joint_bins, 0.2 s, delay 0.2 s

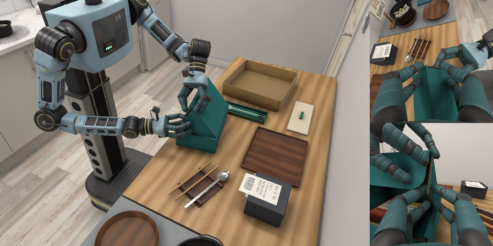R joints -15 21 -18 110 -155 -7 -102, 513 -128 112, 92 38 9, 38 -93 2, 4, tips 18 -11 130, 19 10 130, -19 11 132, -19 -9 131. L joints 48 4 -43 88 -126 79 -135, 520 -108 179, 18 -65 -74, -96 4 -26, 29, tips 19 24 130, 19 -22 130, -19 -28 131, -19 38 131. Torso joints 750. Base. Camera 810 -779 730, -33 69 -65, 90 43 0

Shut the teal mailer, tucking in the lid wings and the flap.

120 152 132 132 152 114 123 50 128 130 129 128 128 128 128 127 128 128 128 128 123 132 124 137 120 122 128 66 128 128 128 128 128 128 128 128 128 128 128 128 128 128 128 128
